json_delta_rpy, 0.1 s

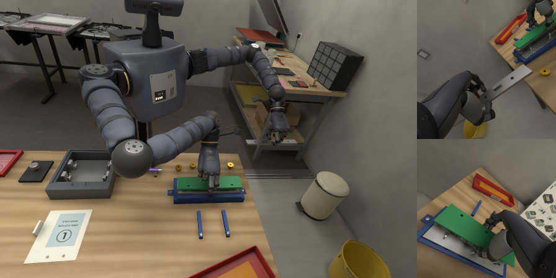R 460 -59 77, 0 0 -100, 74 -67 0, 49, tips 15 15 124, 24 78 125, 6 78 125, -10 42 56, -22 42 51. L 519 275 121, 11 -10 -99, -74 65 -15, 13, tips 18 -27 107, 17 -66 107, 7 -45 63, -10 -43 56, -22 -42 51. Base. Camera 733 -495 670, -46 64 -61, 74 66 13

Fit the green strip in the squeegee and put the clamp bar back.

{"right": {"grip": 0.35}, "left": {"grip": 0.00}}
